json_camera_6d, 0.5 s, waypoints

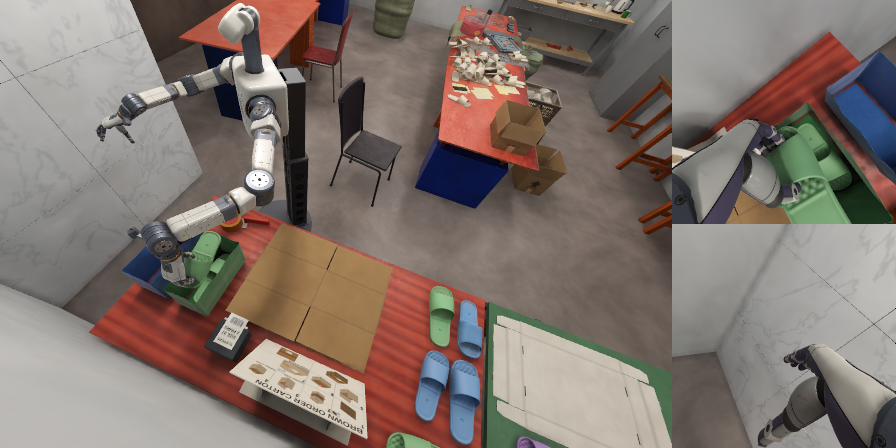R -1067 -411 1252, -33 60 73, -91 1 -42, 96, tips 15 -13 123, 21 104 125, 4 106 125, -13 107 122, -28 104 102. L -516 146 895, 9 7 99, 33 -94 4, 51, tips 15 -14 124, 21 -81 125, 4 -79 125, -12 -84 122, -27 -77 109. Base. Camera 1141, 11 -57 -81
{"right": {"position": [-1.067, -0.411, 1.252], "rotation": [0.264, 0.803, -0.535, -0.905, 0.015, -0.425], "gripper": 0.096, "thumb": [0.015, -0.013, 0.123], "index": [0.021, 0.104, 0.125], "middle": [0.004, 0.106, 0.125], "ring": [-0.013, 0.107, 0.122], "little": [-0.028, 0.104, 0.102]}, "left": {"position": [-0.516, 0.146, 0.895], "rotation": [-0.941, -0.322, 0.109, 0.327, -0.944, 0.040], "gripper": 0.051, "thumb": [0.015, -0.014, 0.124], "index": [0.021, -0.081, 0.125], "middle": [0.004, -0.079, 0.125], "ring": [-0.012, -0.084, 0.122], "little": [-0.027, -0.077, 0.109]}, "base": [0.000, 0.000, 0.000]}

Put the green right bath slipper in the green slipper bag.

{"right": {"position": [-1.064, -0.411, 1.251], "rotation": [0.263, 0.802, -0.536, -0.906, 0.014, -0.424], "gripper": 0.096, "thumb": [0.015, -0.013, 0.122], "index": [0.021, 0.106, 0.125], "middle": [0.004, 0.106, 0.125], "ring": [-0.013, 0.107, 0.122], "little": [-0.028, 0.104, 0.102]}, "left": {"position": [-0.514, 0.147, 0.895], "rotation": [-0.940, -0.323, 0.104, 0.329, -0.943, 0.041], "gripper": 0.036, "thumb": [0.015, -0.022, 0.124], "index": [0.022, -0.076, 0.125], "middle": [0.004, -0.079, 0.125], "ring": [-0.012, -0.081, 0.122], "little": [-0.027, -0.077, 0.109]}, "base": [0.006, -0.005, -0.027]}
